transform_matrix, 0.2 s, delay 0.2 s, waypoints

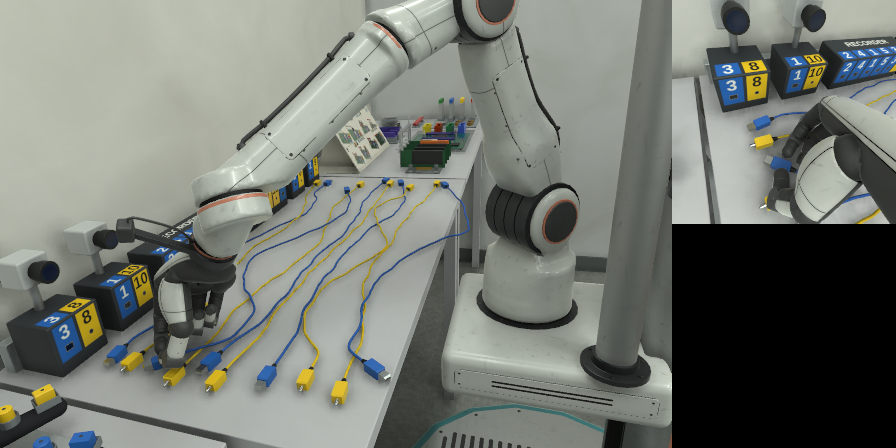R 559 368 6, 14 37 -92, 74 -66 -15, 8, tips 25 46 154, 25 88 156, 9 62 106, -14 57 93, -30 56 84. Base. Camera 86 826 429, 35 -87 -36, -94 -34 -8
matrix: 0.662 0.736 0.139 0.559 0.655 -0.659 0.371 0.368 0.365 -0.155 -0.918 0.006; gripper: 0.008; thumb: 0.025 0.046 0.154; index: 0.025 0.088 0.156; middle: 0.009 0.062 0.106; ring: -0.014 0.057 0.093; little: -0.030 0.056 0.084
base: 0.000 0.000 0.000

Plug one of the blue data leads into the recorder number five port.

matrix: 0.669 0.728 0.149 0.559 0.646 -0.669 0.368 0.368 0.368 -0.150 -0.918 0.001; gripper: 0.002; thumb: 0.025 0.051 0.154; index: 0.025 0.084 0.156; little: -0.030 0.056 0.083
